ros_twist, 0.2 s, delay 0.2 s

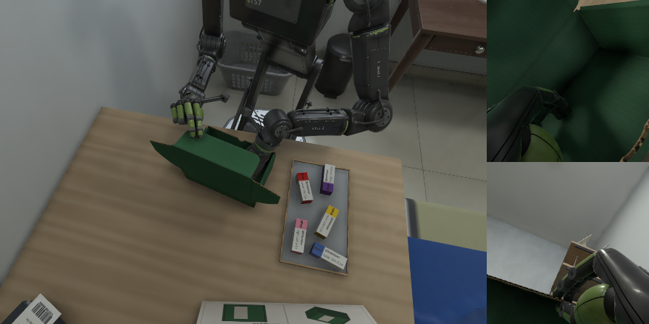R 501 -5 221, 80 59 -6, 8 0 100, 0, tips 14 38 124, 26 49 125, 8 53 125, -11 43 56, -22 42 51. L 459 113 16, 1 -1 -100, -95 32 -1, 77, tips 14 1 124, 24 -91 125, 6 -91 124, -10 -40 65, -21 -39 58. Base. Camera 778 271 798, -41 -20 -89, -48 88 2

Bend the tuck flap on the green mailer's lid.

right_twist: {linear: {x: 0.026, y: 0.001, z: -0.032}, angular: {x: 0.03, y: -0.10, z: 0.00}}
right_gripper: {position: 0.000}
right_thumb: {thumb_x: 0.004, thumb_y: -0.013, thumb_z: 0.007}
right_index: {index_x: -0.009, index_y: -0.020, index_z: -0.012}
right_middle: {middle_x: 0.000, middle_y: 0.000, middle_z: 0.000}
right_ring: {ring_x: 0.000, ring_y: 0.000, ring_z: 0.000}
right_little: {little_x: 0.000, little_y: 0.000, little_z: 0.000}
left_twist: {linear: {x: 0.000, y: 0.000, z: 0.000}, angular: {x: 0.00, y: 0.00, z: 0.00}}
left_gripper: {position: 0.062}
left_thumb: {thumb_x: 0.000, thumb_y: 0.000, thumb_z: 0.000}
left_index: {index_x: 0.000, index_y: 0.000, index_z: 0.000}
left_middle: {middle_x: 0.000, middle_y: 0.000, middle_z: 0.000}
left_ring: {ring_x: 0.000, ring_y: 0.000, ring_z: 0.000}
left_little: {little_x: 0.000, little_y: 0.000, little_z: 0.000}
cmd_vel: {linear: {x: 0.000, y: 0.000}, angular: {z: 0.00}}
